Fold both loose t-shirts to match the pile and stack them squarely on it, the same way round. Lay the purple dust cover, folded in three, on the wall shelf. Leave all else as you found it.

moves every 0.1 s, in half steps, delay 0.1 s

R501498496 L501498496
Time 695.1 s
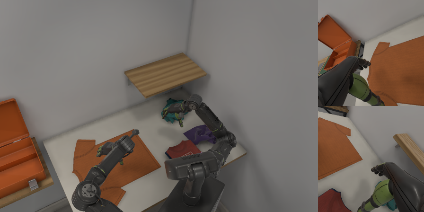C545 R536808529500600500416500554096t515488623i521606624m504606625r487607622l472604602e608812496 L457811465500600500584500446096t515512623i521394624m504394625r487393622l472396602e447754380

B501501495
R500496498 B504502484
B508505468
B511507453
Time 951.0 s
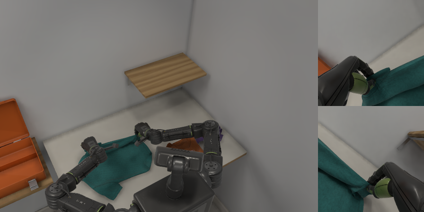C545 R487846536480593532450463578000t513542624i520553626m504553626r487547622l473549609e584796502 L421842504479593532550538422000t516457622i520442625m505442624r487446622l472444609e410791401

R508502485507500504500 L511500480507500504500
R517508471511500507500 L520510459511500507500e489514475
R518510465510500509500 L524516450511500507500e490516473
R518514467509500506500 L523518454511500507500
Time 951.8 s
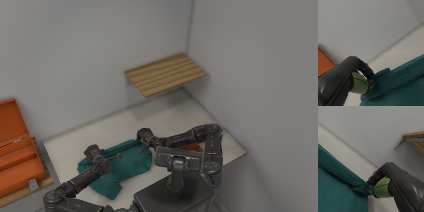C545 R491850529475588540453453574000t513542624i520553626m504553626r487547622l473549609e589802500 L427847494475588540547548426000t516457622i520442625m505442624r487446622l472444609e408797394

R506512485 L510520482503500503500
R504506491502500500500 L506510491
hold
hold
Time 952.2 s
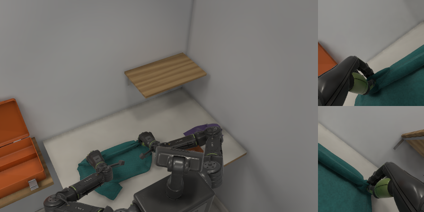C545 R492853526473587542453450573000t513542624i520553626m504553626r487547622l473549609e590805499 L429852490473586543546551427000t516457622i520442625m505442624r487446622l472444609e408802392

L500498498
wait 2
R500498498496500499500 L500498498497500497500
R500498498493500496500t504513495i500492497m500497498r500504500l499505500 L500498498493500496500t500494498i500505498m500501499r500497500l500497500
R500498498489500493500t503498499i501505500m500506499r499514501l497512501e494480507 L500496498489498493500t499507501i501497499m499495500r500492500l500492500
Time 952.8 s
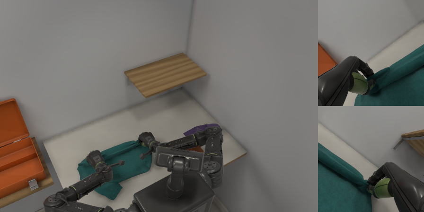C545 R492853526474588541453452574000t513542624i520553626m504553626r487547622l473549609e590804499 L429852490474587541547549426000t516457622i520442625m505442624r487446622l472444609e408801393

R500498498486500491500t502488500i501512500m500511499r499516500l499517501 L503498497486500491500t499515502i501491500m499491500r500490499l500489500
R502498499486500491500t502486500i500515500m500512499r501511500l501514500 L503498497484500490500t499517503i500490501m500491501
R503496497486500491500t501487500i500509499m500509500r501508499l502508499 L501498496484500490500i500493501r500493500l500493500e498476510
R503496497488500491500t500494500i500503499m500504500l501504499 L503498497488500491500t500505501m500498501l500496500
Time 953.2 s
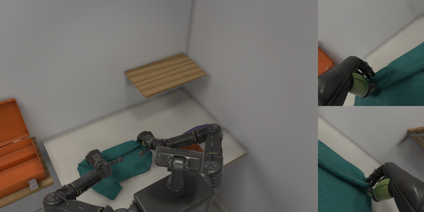C545 R493854525480593532450463578019t515531624i521566626m504564625r487562622l472566610e589800500 L429853489480593531550537422023t515471624i521433625m504433625r487436621l472434609e408797394

R501496496489500493500t500495500i500502499m500504500r500507500l500505499 L503498497491500494500t500505500i500496500m500496500r500493500l500493500
R501496496491500494500t500495500i500505500m500506500r500507500l500507500 L501498496491500496500t500505500i500495500m500495500r500493500l500494500
R501498494491500494500 L501498494489500493500i500496500r500495500
R504500493486500491500 L507500487486500491500t500502500m500498500
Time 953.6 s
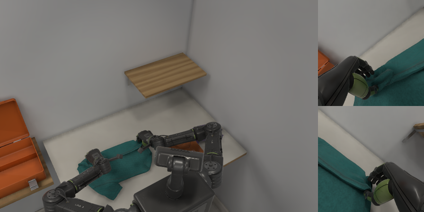C545 R493854524485596524448472581030t515524624i521570625m504570625r487570622l472572609e588798501 L430853489485596524552528419034t515478625i521429625m504429625r487428621l472426609e408795395

R507500489482500488500 L511502480480500487500
R510498484480500487500 L515500473478500487500
R513498480480500487500t500493500i500506500m500506500r500506500l500506500 L516498467480500487500t500505500i500495500m500495500r500495500l500495500
R516496475482500488500 L522498460484500490500
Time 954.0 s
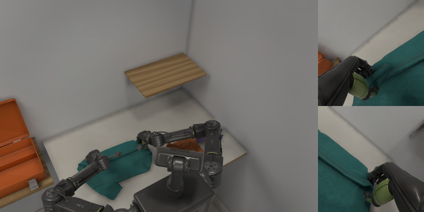C545 R495854521493599510447487584034t515523624i521571625m504572625r487572621l472574609e587795502 L433853484494599510554512417036t515478625i521428625m504428625r487427622l472425609e407792395

R517494471486500491500 L525498454485500492500e494486490
R515492473491500494500e506488501 L524498458489500493500l500498500
R514492476495498495500e504488501 L521496464493500496500
R509482478495492497500e504482501 L517482471
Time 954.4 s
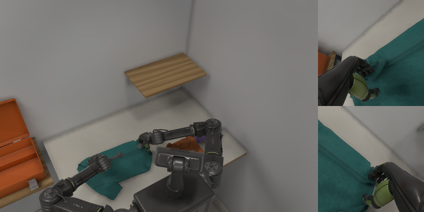C545 R498853515499600501446499584046t515516624i521577625m504578625r487578621l472580609e588792502 L438853475500600501554501416046t515483625i521423625m504423625r487423621l472420609e406790392

R508466473495486497500e508478500 L518466475
R509446463493476494500 L525444471
R511432453494470492500 L531432464
R510440457493474494500 L527440465
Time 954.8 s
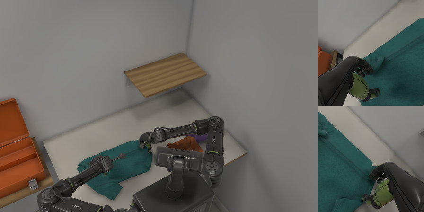C545 R500845509503600497435505576046t515516624i521577625m504578625r487578621l472580609e591786502 L442845469500600500554500416046t515483625i521423625m504423625r487423621l472420609e405785390

R505456468495480497500 L518456473
R504478484497490497500 L509476488
hold
hold
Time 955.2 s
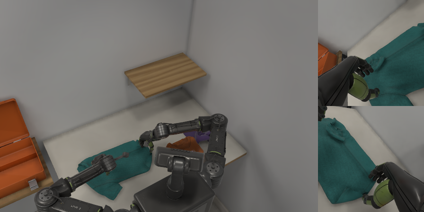C545 R501837503506600494426508567046t515516624i521577625m504578625r487578621l472580609e592783501 L446837464500600500554500416046t515483625i521423625m504423625r487423621l472420609e404782389

hold
hold
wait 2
R499500494499498498500t500505500i500495500m500496500r500495500l500496500 L495498513499500498500
R497502487495496495500 L485500529495500495500
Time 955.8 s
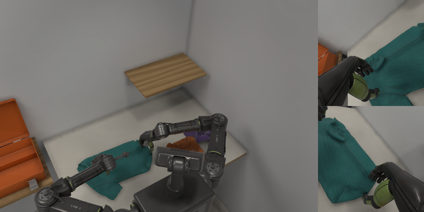C545 R501837503506600494427509567046t515516624i521577625m504578625r487578621l472580609e592783502 L446837465500600499554500416046t515483625i521423625m504423625r487423621l472420609e405782390

R496506483494494492500m500496500l500496500 L477506544489502493500
R497512479492494490500t500504500m500499500 L473512553487502493500
R499516479492494490500t500501500m500499500 L473516553488500491500e513500534
R499518479492492490500t500505500i500497500m500499500 L476522550486500491500e514500536
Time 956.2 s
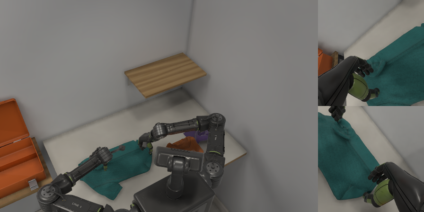C545 R501840499513599489425517563036t515522624i521572625m504573625r487573621l472575609e588784502 L441839475506599491553490416046t515483625i521423625m504423625r487423621l472420609e407783396

R498520481491492488500t500498500i500499500m500501500 L480524543487500493500
R500522484491494488500t500499500i500501500m500499500 L484528533489500493500
R499524485492498490500i500502500 L485536527491500494500
R501528486494500490500i500501500e481506502 L488548524493500494500
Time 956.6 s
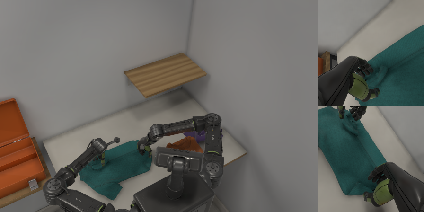C545 R501844495522596483423528558036t515522624i521572625m504573625r487573621l472575609e583785503 L436845483512598482552478418046t515483625i521423625m504423625r487423621l472420609e410785403

R500524490494500492500e481502502 L492544515497500497500
R499518494495500495500 L496532507498500500500
R501512494 L502520492498500500500
R500502498 L510500484
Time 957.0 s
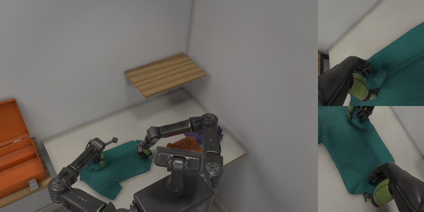C545 R501850493527594479425534557036t515521624i521572625m504572625r487573621l472575609e581786503 L435854486514597478552474418046t515483625i521423625m504423625r487423621l472420609e412789406

R500504498 L517498471
R500506498 L519498463
R500506498 L519498461
R500506498 L519498461
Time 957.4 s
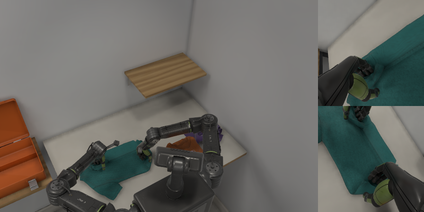C545 R501851493527594479425534557036t515521624i521572625m504572625r487573621l472575609e581787503 L438854480514597478552474418046t515483625i521423625m504423625r487423621l472420609e410789401

R500506498 L521498462e490492481
R502506499 L522498460500500500500
R502506499 L522496460502500500500
R500506498 L520498459
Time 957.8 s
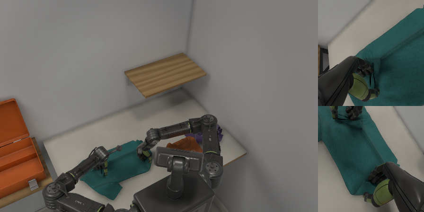C545 R501853493527594479425534557036t515521624i521572625m504572625r487573621l472575609e581788503 L443854472514597479552475418046t515483625i521423625m504423625r487422621l472420609e407789397

R500506498 L519498461
R500506498 L517496461501500502500t500498500r500504500l500504500
R502506499 L517494461505496503500t501493499i500503500m500501500r500506500l500506500
R500504498 L517490461509492506500t500498500i500501500m500501500r500502500l500503500
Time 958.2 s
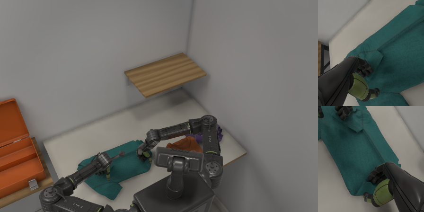C545 R501855493527594479425534557036t515521624i521572625m504572625r487573621l472575609e581789503 L447854464513597481552477418045t515483625i521423625m504423625r487424622l472422609e406789392

R500504498 L517486461509490506500i500501500m500502500r500499500l500499500
L517482461511490507500t500503500r500497500
R502502499 L515478462510490509500
L514474464510490509500e499492496
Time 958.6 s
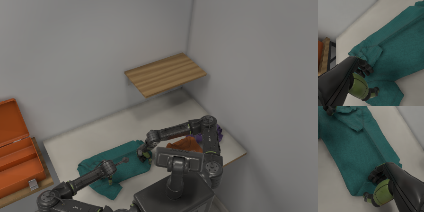C545 R501856493527594479425534557036t515521624i521572625m504572625r487573621l472575609e581789503 L450851456509599489559486421042t515481624i521424625m504425625r487425622l472423609e405789389

R500500498 L511476470509490506500e497488495
R500500498 L509484479505494503500
L505492489501496502500
hold
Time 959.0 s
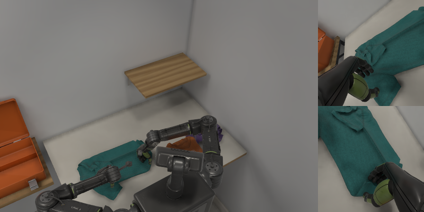C545 R501856493527594479425534557036t515521624i521572625m504572625r487573621l472575609e581789503 L452847451505600495564493424043t515482624i521424625m504425625r487424622l472423609e404788388

hold
hold
Rt500504500i500495500m500496500r500495500l500496500 L503500497t500501500i500499500m500499500r500499500l500499500
R503500497 L503504495
R505500497m500496500r500495500l500496500 L504508491502498500500
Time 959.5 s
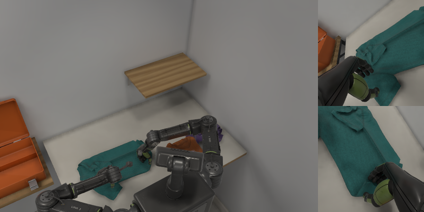C545 R501856493527594479425534557032t515523624i521570625m504570625r487570621l472573609e581789503 L452847450505600495565493424043t515482624i521424625m504424625r487424622l472422609e405788389

R505500497t500503500i500495500m500496500r500495500l500495500 L504510491501498502500
R505500495t500503500i500495500m500496500r500495500l500495500 L504512491501498502500
R505500495i500495500m500496500r500495500l500495500 L506512491501498502500
R505500497t500503500i500495500m500496500r500495500l500494500 L507510489501498502500
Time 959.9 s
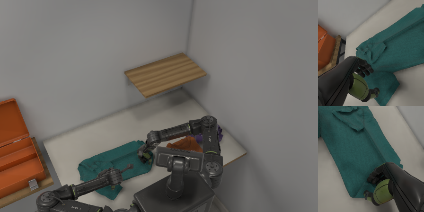C545 R502857492527594479425534557023t515527624i521564625m504565625r487564621l472567610e581790503 L453850449503600496566495425044t515483624i521424625m504424625r487423622l472422609e405790389

R505500497t500503500i500495500m500496500r500495500l500494500 L505510489502498500500
R505500495500500498500t500503500i500495500m500496500r500495500l501494500 L504512491504498501500
Rt500504500i500495500m500496500r500495500l501494500 L504512491503496503500
R503498495i500495500m500496500r500495500l500494500 L506512491
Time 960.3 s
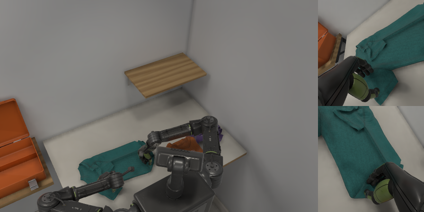C545 R503857492528594479426535557014t516530624i521558626m504560625r487558622l472560610e582790503 L454853447502600498567497426044t515483624i521424625m504424625r487423622l472422609e405793389

R505500495t499504500i500494500m500496500r500495500l500494500 L504510491501498502500
R505500497t499504500i500494499m500496500r500495500l500494500 L504510491501498502500
R505500497t500504500i500494499m500496500r500495500l500494500 L504512491502496500500
Rt500504500i500495499m500496500r500495500l500495499 L504510491
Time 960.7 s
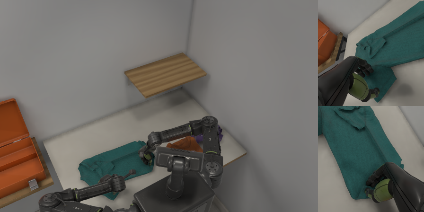C545 R503857491528594479426535557004t515535624i521552625m504556625r487552622l472553610e582790503 L454856445501600499569499427044t515483624i521424625m504424625r487423622l472422609e406795390

R503498497t500504500m500495500r500495500 L504506493
Rt500505500i500496499m500495500r500497500 L501502496500500502500
Rt500506500m500495500
Rt500507500m500495500
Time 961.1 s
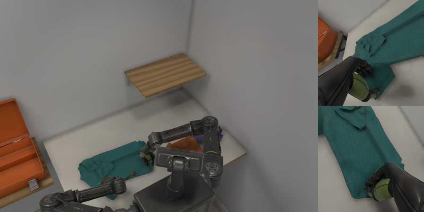C545 R504857491528594479426535557000t515536625i522550626m504550625r487547622l472549609e582790503 L455857444500600499570499428044t515483624i521424625m504424625r487423622l472422609e406796390

Rt500508499
Rt501508497i499495498m500498499
Rt502516494i498491496m501496497
Rt503523491i498487495m501494497 L502498499
Rt503525490i498487494m501493496 L502500499
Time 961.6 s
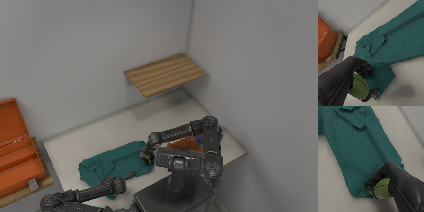C545 R504857491528594479426535557000t514538625i521549625m504548626r487547622l472549609e582790503 L455857444500600499569499428044t515483624i521424625m504424625r487423622l472422609e406796390

L500502498
L500504498
L500506498
Rt505521492m501494497
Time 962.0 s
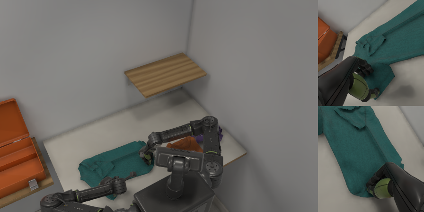C545 R504857491528594479425535557000t512542624i518549625m504548625r487547622l472549609e582790503 L455858444500600499569499428044t515483624i521424625m504424625r487423622l472422609e406797390

L500504500
L500504500
L500506498t500499500r500504500l501503500
L500506500t500492499i500504499m500502499r500506500l501505500
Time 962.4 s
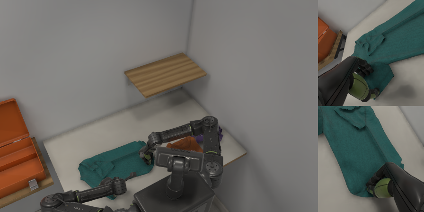C545 R504857491528594479426535557000t512542624i518550625m505548626r487547622l472549609e582790503 L455859444500600499569500428044t515483624i521424625m504424625r487423622l472422609e406798390

L498506501t501485498i500507499m500504500
L498504501t502479495i500510498m500505499l500503500
L498504501t502483496i500509499m500505499r500502500l500503500
L498502501t501488497i500508499m500505499r500504500l500504500
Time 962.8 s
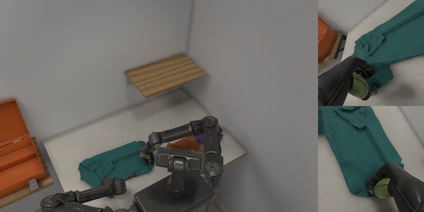C545 R504857491528594479426535557000t512542624i518550625m505548626r487547622l472549609e582790503 L454860445500600500570500428027t516470622i521429624m504428624r487429621l473427609e406798390

L498502500500500500500i500506499m500504500r500504500l500504500
L498504501t500495499i500506499m500504500r500505500l500505500
L498502501m500504501r500504500l500504500
L498502501t500496500i500504500m500503501r500504500l500504500
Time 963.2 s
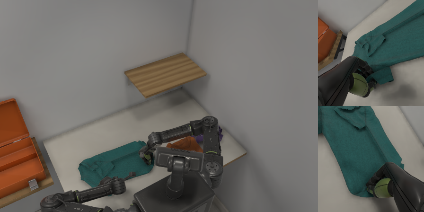C545 R504857491528594479426535557000t512542624i518550625m505548626r487547622l472549609e582790503 L453860446500600500570500428007t517458619i521439623m504435623r487434621l473432609e406798390

L496504501t500497500i500504500m500503501r500503500l500503500
L496504501t500496499i500504500m500502500r500503500l500503500
L496504501t500495498i500504499m500502500r500503500l500503500
L496504501t500494498i500504499m500502500r500503500l500503500
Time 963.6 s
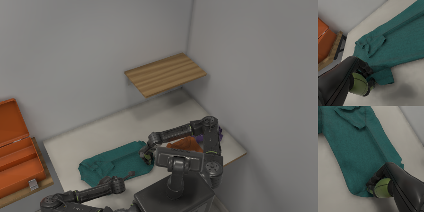C545 R504857491528594479426535557000t512542624i518550625m505548626r487547622l472549609e582790503 L453860447500600500569500428003t517458620i521441623m504439623r487438621l473436609e406797389

L496504501
L495504503t500493498i499504499l500502500
L495504503i499505499m500501500r500501500
L496504501r500501500
